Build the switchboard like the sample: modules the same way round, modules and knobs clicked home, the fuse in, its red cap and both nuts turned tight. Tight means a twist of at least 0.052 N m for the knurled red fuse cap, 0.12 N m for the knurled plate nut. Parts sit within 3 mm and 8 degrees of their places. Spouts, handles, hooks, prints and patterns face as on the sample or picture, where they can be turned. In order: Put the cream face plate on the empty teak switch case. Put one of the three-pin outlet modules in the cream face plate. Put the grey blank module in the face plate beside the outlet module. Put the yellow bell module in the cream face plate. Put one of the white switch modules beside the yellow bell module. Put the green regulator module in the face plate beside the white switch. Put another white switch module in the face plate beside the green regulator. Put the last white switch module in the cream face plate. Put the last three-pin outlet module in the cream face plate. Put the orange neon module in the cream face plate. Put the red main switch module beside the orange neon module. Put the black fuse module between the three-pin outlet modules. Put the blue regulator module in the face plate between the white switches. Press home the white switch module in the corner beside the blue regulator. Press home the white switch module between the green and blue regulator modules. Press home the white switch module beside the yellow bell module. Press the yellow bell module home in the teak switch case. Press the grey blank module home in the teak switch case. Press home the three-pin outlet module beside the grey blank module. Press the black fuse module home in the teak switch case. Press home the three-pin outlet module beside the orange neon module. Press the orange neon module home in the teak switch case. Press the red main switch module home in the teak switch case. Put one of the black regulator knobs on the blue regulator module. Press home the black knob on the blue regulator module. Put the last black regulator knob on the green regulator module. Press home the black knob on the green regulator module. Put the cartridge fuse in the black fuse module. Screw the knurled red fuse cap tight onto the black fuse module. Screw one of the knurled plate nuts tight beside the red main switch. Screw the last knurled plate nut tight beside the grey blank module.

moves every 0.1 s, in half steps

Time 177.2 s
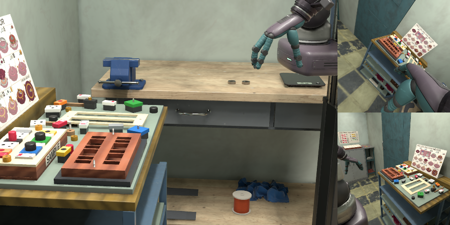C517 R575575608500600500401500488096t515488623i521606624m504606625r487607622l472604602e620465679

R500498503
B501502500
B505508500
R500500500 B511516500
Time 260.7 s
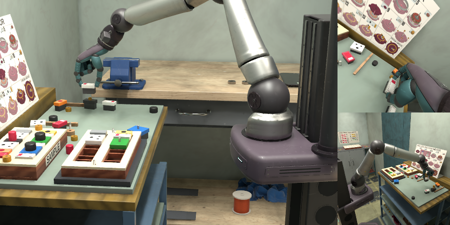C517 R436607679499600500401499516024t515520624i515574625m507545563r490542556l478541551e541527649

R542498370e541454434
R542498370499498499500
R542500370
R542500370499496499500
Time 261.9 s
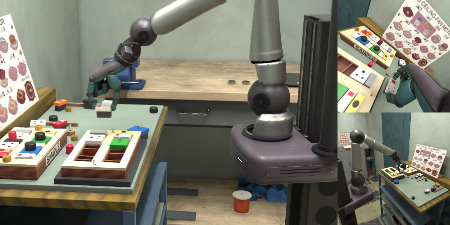C517 R456607613500600500401500512024t515520624i515574625m507545563r490542556l478541551e560512614

R540500372
R540498372499498499500
R539498373497498500500
R538506378
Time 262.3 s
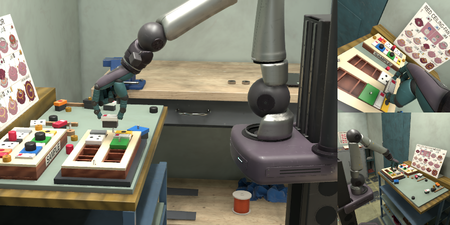C517 R463607591500600500401500510024t515520624i515574625m507545563r490542556l478541551e565512610

R537514385500498500500
R532522405500498500500
R522524431
R513518458497498500500
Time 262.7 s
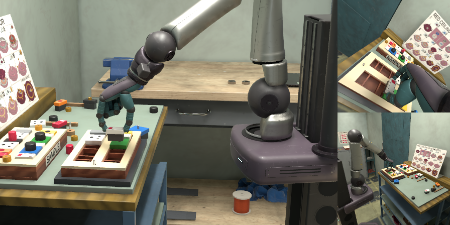C517 R467611575500600500400500509024t515520624i515574625m507545563r490542556l478541551e563512609

R506510481
hold
R503500500
hold
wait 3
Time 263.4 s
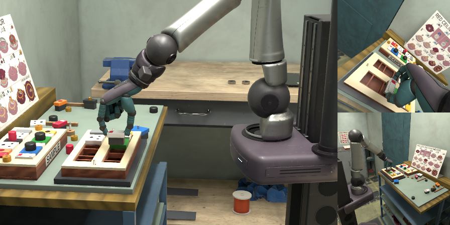C517 R468612573500600499400500509024t515520624i515574625m507545563r490542556l478541551e562512609

hold
hold
hold
hold
R500500506
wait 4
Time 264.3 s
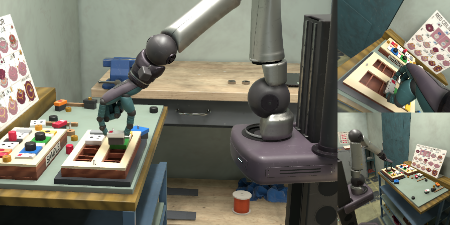C517 R468612574500600499400500509024t515520624i515574625m507545563r490542556l478541551e562512609

R503502503501500501500
R504506501500500503500
R504516501
R503522503
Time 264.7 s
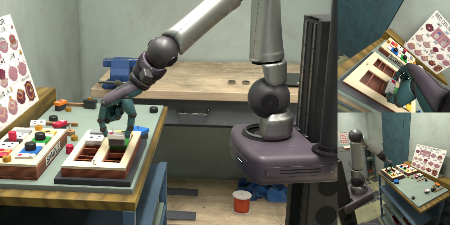C517 R468613574499600500400499509024t515520624i515574625m507545563r490542556l478541551e561512609

R501524501
R501520501
R501514501
R501510501
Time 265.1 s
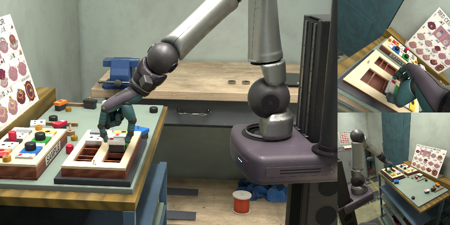C517 R468617574499600500400499509024t515520624i515574625m507545563r490542556l478541551e559512609

R501510501
R501508501
hold
R503502503
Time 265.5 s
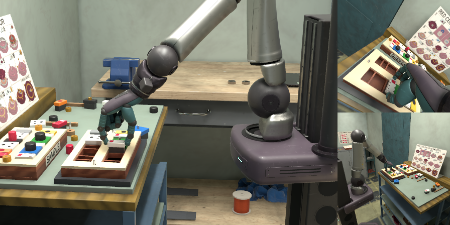C517 R468618574499600500400499509024t515520624i515574625m507545563r490542556l478541551e557513609

hold
hold
hold
R501506501t502524494i503474492r500501500
R501512501t503527493i504472491
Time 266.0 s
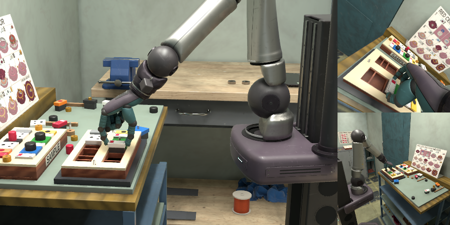C517 R468619574499600499400499509024t515520624i514573625m507545563r490542556l478541551e557513609

R501516501t503529492i505470490e483502507
R500516503i505471491r500501499
R500514503
Rt502523495i501478494
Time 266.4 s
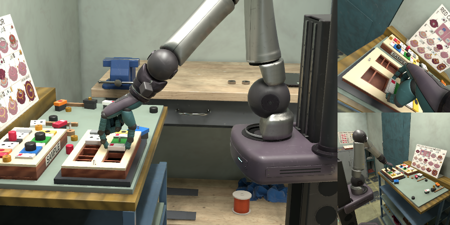C517 R468621574499600500400499509024t515520624i517572625m507545563r490543556l478541551e555513610

R503500500t501508499i500493499r500499500
R501496501t500499500i500501500
R501494501t500497500i501503500
Rt500495500i501505500
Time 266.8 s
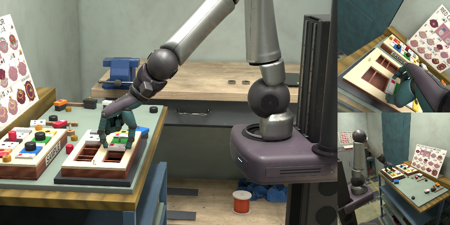C517 R468620574499600500400499509028t515517624i517575625m507545563r490542556l478541551e555513610

R501496501t500495500i500506500m500499505r500498503l500499504
R501496501i499504500m500498507r500498506l500499503
R502488504t500499500m500498508r500499505l501498506
R500476508500502500500t500506500i499494500m499500507r500500507l501499506
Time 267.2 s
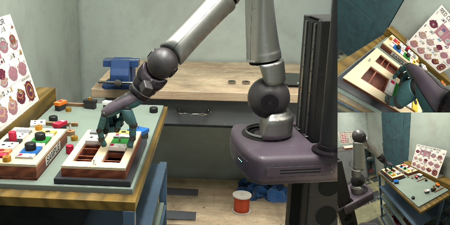C517 R468619574499600500400499509033t515513624i516580625m507543571r490540562l478540556e556513610

R498462526500510500500i499490500r500500505l501499505
R495456547500518500500i499495500
R491466578500532500500t500504500i500495500
R487480607500544500500t500504500i500497500
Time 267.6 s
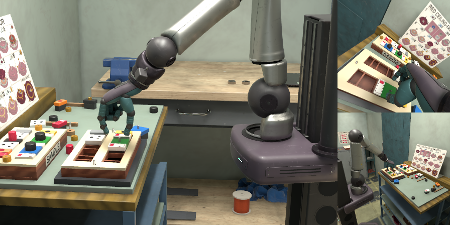C517 R467613583499600500402499521023t515520625i515572625m506543574r490540566l479539560e561512610

R484492625500552500500t500504500
R480496636500554500500i500497499
R480498638500556500500t500510498i501489498m500500498r500500498l500500498
R482498640500556500500t500504499i500496499m501500500r499500500l500500499
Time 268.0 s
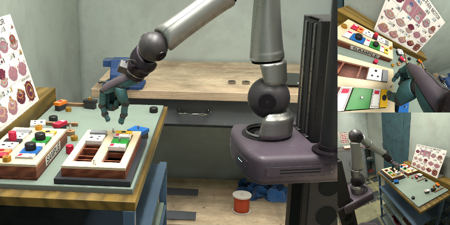C517 R463613605499600500414499551012t515527624i516565624m506543573r490540565l479539559e561512611

R483500638500558500500t501510498i501491498m500500498r500500498l500500498
R482500640501558499500t500496501i499506501m500500502r500500501l500500501
R482500640501558499500t499495501
R480498638503556500500
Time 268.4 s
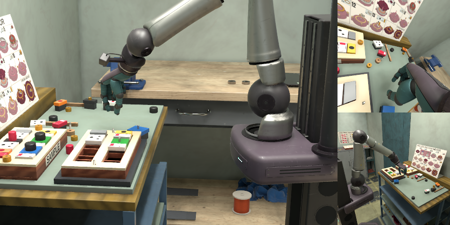C517 R460613629500600500436500577015t515526624i515568625m506543574r490540566l478539559e555513613

R481498637501556501500e448514531
R481498637501556501500
R483500638500558500500
R483500638500558500500
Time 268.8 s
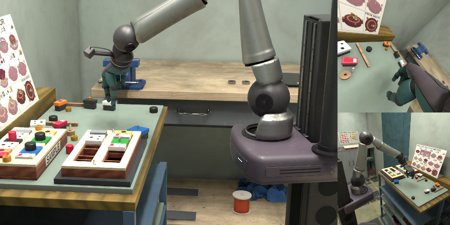C517 R456613652500600500465500594017t515524624i515569625m506543575r490540566l478539560e546515618

R483500638500558500500
R483500638500556500500
R481508637500556500500e426542552
R483518635500556500500e422552556
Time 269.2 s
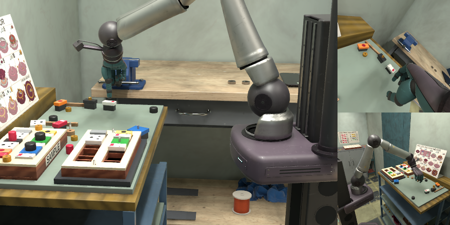C517 R453613676500600500498500600017t515524624i515569625m506543575r490540566l478539560e534521625

R484534628501554499500e421560558
R485544615501548501500
R489540590501536501500
R493530561501526501500
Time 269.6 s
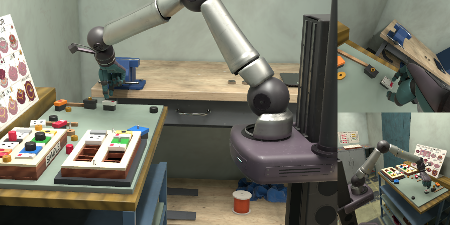C517 R450620695500600500525500597017t515524624i515569625m506543575r490540566l478539560e522531635

R497516533
hold
hold
R503500500
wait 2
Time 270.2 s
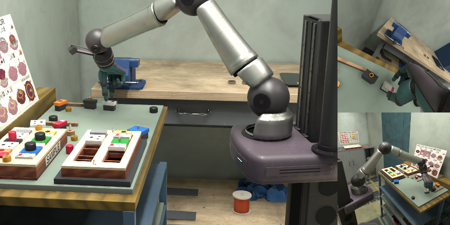C517 R450622697500600500529500596017t515524624i515569625m506543575r490540566l478539560e519534637

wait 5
R503498497
hold
hold
R503498497
hold
hold
hold
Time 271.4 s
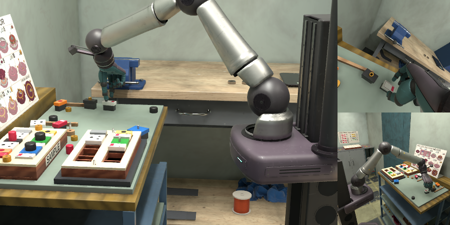C517 R450622697500600500529500596017t515524624i515569625m506543575r490540566l478539560e519534637

R503504500
R503510500
R503520500
R501524499t500505500i500496500
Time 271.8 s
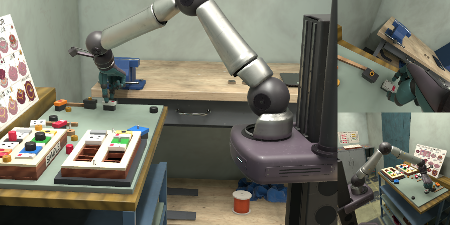C517 R450624697500600500529500596017t515524624i515569625m506543575r490540566l478539560e518534637

R501520499
Rt500505500i500496500
Rt500504500i500496500
R503500500t500504500i500496500
Rt500502499i500498499
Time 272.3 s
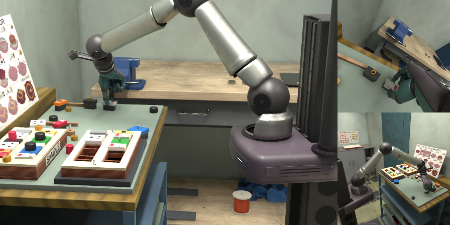C517 R450626697500600500529500596010t515529624i515565625m506543575r490540566l478539560e518535637

Rt501508498i501492498m500500498r500500499l501500499
Rt501514495i502486495m500500497r500500497l501500497
Rt501516495i502484495m500500497
R502492491500496500500t501517495m500500497r500500497l501500497
R503482479500488500500m500500497r500500497l501500497
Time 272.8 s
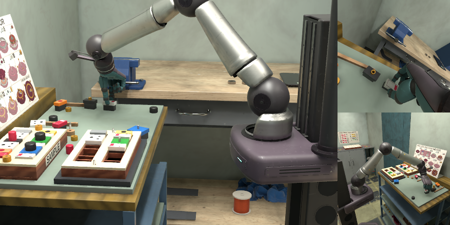C517 R450626696500600500527500596008t515531624i515564625m506544571r490540562l479539556e518535637

R506462457500472500500t502516495m500500497
R511440431500454500500m500500497r500500497l500500498
R512422409500438500500m500500497r500501497l500500498e589430459
R514418392500428500500e603430455
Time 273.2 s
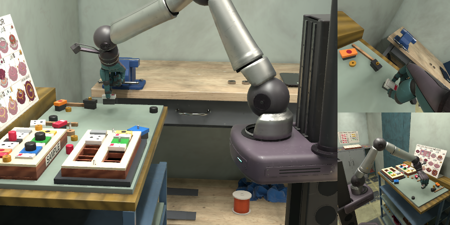C517 R451616685500600500500500600008t515531624i515564625m506544567r490541559l479539553e527526631

R517428380500420500500m500500497r500501498l500501498e608436455
R516446372500414500500
R517466365500410500500
R519484363500408500500m500501498r499501499l500501499
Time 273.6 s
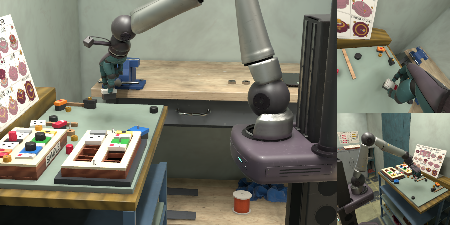C517 R454607663500600500451500587008t515531624i515564625m506544565r490541557l479540552e545516624

R517494362500406500500
R519498363500406500500
R519498363500406500500r500501499l500501500
R519498363499406501500
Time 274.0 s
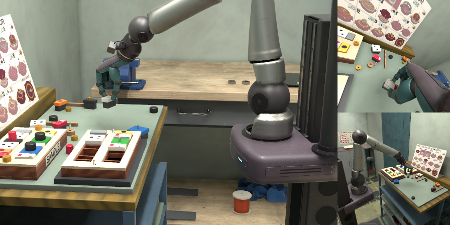C517 R457607639500600501413500548008t515531624i515564625m506545563r490542556l478541551e558513618

R517498362497406500500
R516498363497406500500
R514500362497406500500e515502516
R514498362497406500500e503504532
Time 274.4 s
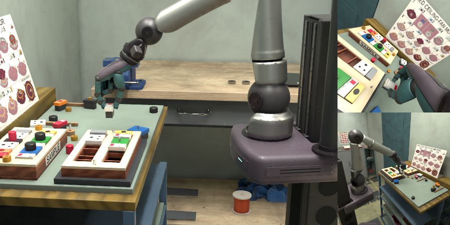C517 R459607615500600501400500495008t515531624i515564625m506545563r490543556l478542551e563512616

R516498360497404500500e490508550
R516496360497404500500e472512567
R516498360497404500500
R516496360496406499500
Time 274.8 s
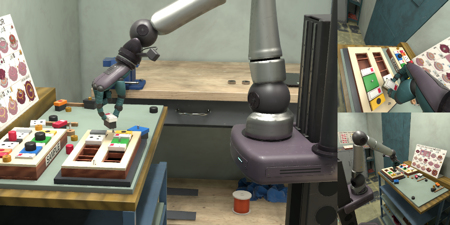C517 R462607592500600502418501443008t515531624i515564625m506545563r490543556l478542551e560514625

R516500360496406499500
R516504360496406499500
R516516366497408500500
R516530375497414500500
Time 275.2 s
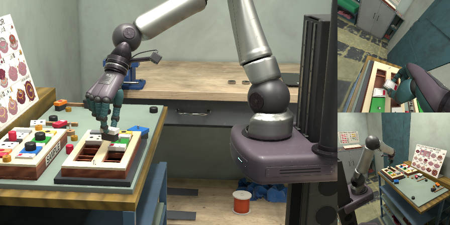C517 R464609568500600500460500408008t515531624i515564625m506545563r490543556l478542551e543521637

R515538394499428499500
R512534422499446499500
R509522451500466500500
R505510477
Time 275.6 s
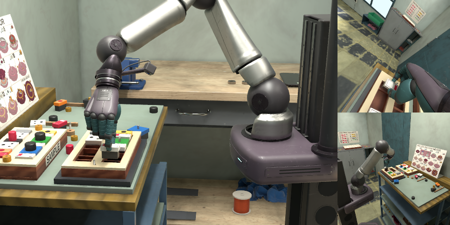C517 R466614555500600500490500400008t515531624i515564625m506545563r490543556l478542551e526530639

hold
hold
hold
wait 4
Rt501516495i503484495
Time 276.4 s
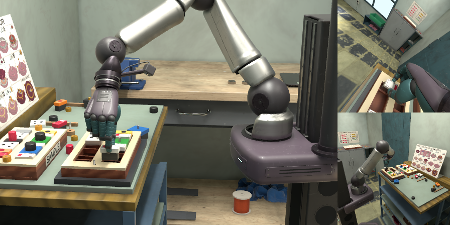C517 R466615554500600500491500400008t515531624i515564625m506545563r490543556l478542551e525531638

hold
hold
hold
hold
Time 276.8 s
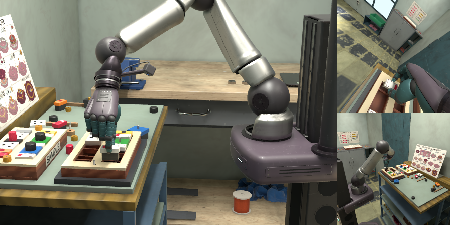C517 R466615555500600500491500400008t515531624i516564625m506545563r490543556l478542551e525531638

R503500503
hold
hold
R501498501
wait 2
R503502503497504500500
R503506503497508500500
R503510503
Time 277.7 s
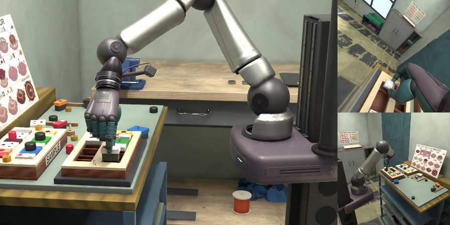C517 R466615555500600499489499401008t515531624i516564625m506545563r490543556l478542551e525531639

R504512501
R503512500
R503510500
R501508501
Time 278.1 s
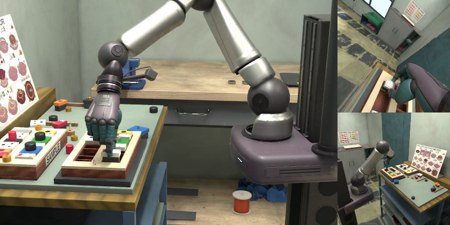C517 R466618555500600499488499401008t515531624i516564625m506545563r490543556l478542551e525531639

R501506501
R501504501
hold
hold
hold
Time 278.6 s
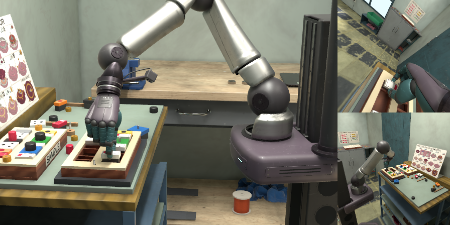C517 R466619555500600499488499401008t515531624i516564625m506545563r490543556l478542551e524531639

R501506501t503523492i503477491
R501512501t504526490i504475489
R503516500i504474490
R503516500t504527490
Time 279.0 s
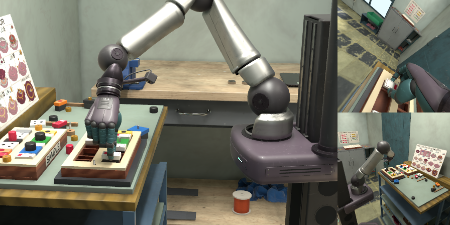C517 R466619555500600499487499401008t517531624i523563625m506545563r490543556l478542551e524532639

R506516500i497474489
R510516501500498497500t499521493i492477490
R510508501t499508498i497493498
R504496501t501499500i503501500
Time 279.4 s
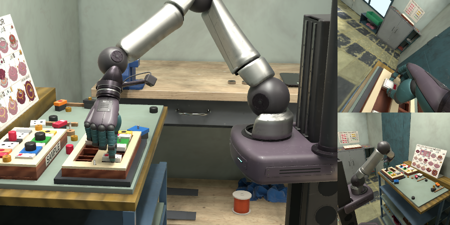C517 R466621555500600499487499401009t518530624i525562625m506545563r490543556l478542551e523532639

R507496501t500498500i502502500
R507496501t500499500
hold
R501496501t500497500i498503500m500499503r500499502l500499502
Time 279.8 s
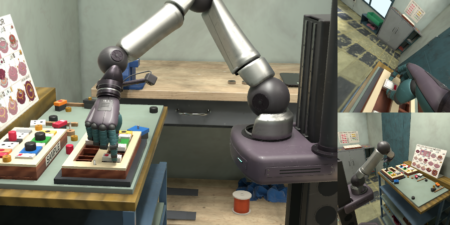C517 R466620555501600499488499401012t518528624i527565625m506545563r490543556l478542551e523532639

R501488501t500496500i496504501m500499504r500500503l501498502
R499478504500504500500t499492500i496509501m500499504r500499502l501499503
R490464518500516500500t498486500i496515500m500500505r500500502l501499504
R476456532500532500500i495512500m500500506r500500502
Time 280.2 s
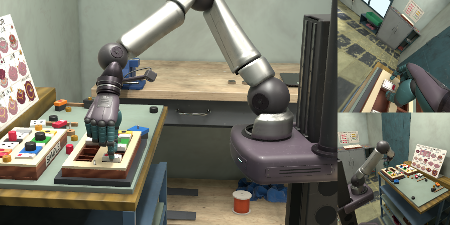C517 R466617556501600499485499401024t517520625i522574626m506543568r490542559l479540554e525531639

R459464557501554501500t498492500i494508499m500500505r500497504l500499504
R444478576501574501500m500500504r500497504
R431490591501588501500i497501500r500498503
R424496599500596500500i498501500r500500502l501500502
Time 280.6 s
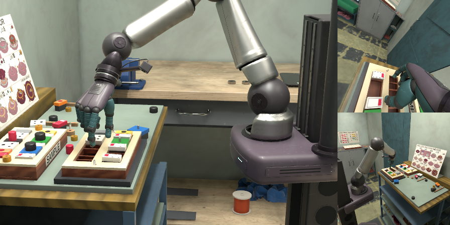C517 R457613567501600499449500414036t515512625i516582626m506543574r490539564l478539558e535523635

R422498604499600501500
R420498606501602501500r500501501
R420498606501604501500r500501501
R420496603501602501500r500501501
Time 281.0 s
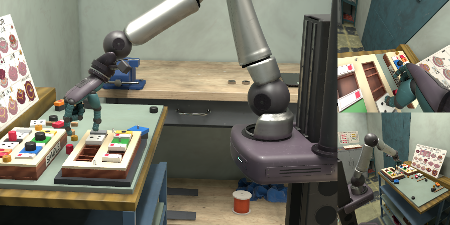C517 R443613585501600499409500458037t515511625i515583626m506543574r490540565l479539560e540518623

R422494604501602501500
R420494606503602503500
R420494606503604503500
R419496605503604503500
